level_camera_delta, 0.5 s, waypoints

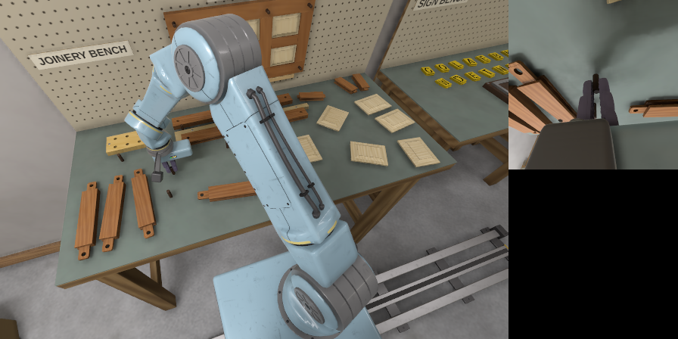R -255 599 446, 0 100 0, 95 0 32, 8. Base. Camera 634, 0 80 59, 100 0 0

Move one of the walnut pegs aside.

R500505499500500500492 B500500500
